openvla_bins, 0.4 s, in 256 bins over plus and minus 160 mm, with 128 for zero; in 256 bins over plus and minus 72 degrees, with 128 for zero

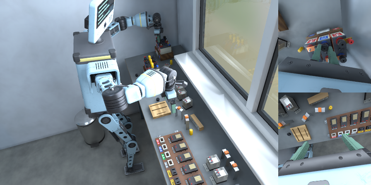R 173 64 1213, 15 74 66, 23 62 -75, 110. L 182 -477 1957, 16 74 65, 26 -67 70, 23. Base. Camera 1113, -15 -74 -65

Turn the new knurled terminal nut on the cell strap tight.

128 128 128 128 128 128 255 128 128 128 141 189 181 0 128 128 128
